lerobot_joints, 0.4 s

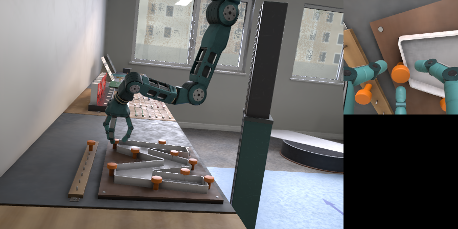R joints -37 9 94 -34 -84 -118, 424 189 57, 0 3 -100, -90 44 2, 52, tips 0 -34 152, 30 17 153, -29 17 153. Torso joints 808. Base. Camera -10 1415 422, 17 -97 -19, -98 -19 11
{"j1.pos": -37.1, "j2.pos": 9.3, "j3.pos": 94.4, "j4.pos": -33.9, "j5.pos": -83.8, "j6.pos": -118.2, "grip.pos": 35, "thumb_x.pos": 0.0, "thumb_y.pos": -34.1, "thumb_z.pos": 152.4, "index_x.pos": 29.9, "index_y.pos": 17.3, "index_z.pos": 152.7, "middle_x.pos": -29.2, "middle_y.pos": 16.9, "middle_z.pos": 152.6, "t1.pos": 807.6, "forward.pos": 0.0, "left.pos": 0.0, "turn_left.pos": 0.0}

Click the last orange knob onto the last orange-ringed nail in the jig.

{"j1.pos": -38.8, "j2.pos": 19.1, "j3.pos": 84.8, "j4.pos": -37.2, "j5.pos": -89.1, "j6.pos": -112.1, "grip.pos": 35, "thumb_x.pos": 0.0, "thumb_y.pos": -34.2, "thumb_z.pos": 152.4, "index_x.pos": 30.6, "index_y.pos": 17.0, "index_z.pos": 152.1, "middle_x.pos": -29.8, "middle_y.pos": 17.1, "middle_z.pos": 152.5, "t1.pos": 807.6, "forward.pos": 0.0, "left.pos": 0.0, "turn_left.pos": 0.0}
